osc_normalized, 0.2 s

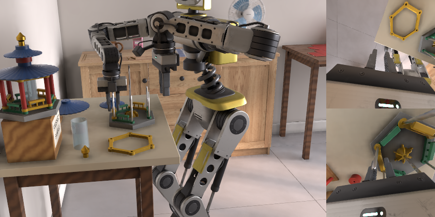R 372 -50 859, 0 0 -100, -95 32 0, 22. L 320 310 1014, 0 0 -100, -17 -98 0, 22. Base. Camera 825 1357 1358, -41 -85 -33, -90 44 -2

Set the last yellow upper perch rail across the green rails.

[0.000, 0.000, 0.021, 0.000, 0.000, 0.000, 0.60, 0.000, 0.000, 0.000, 0.000, 0.000, 0.000, 0.60, 0.000, 0.000, 0.000]
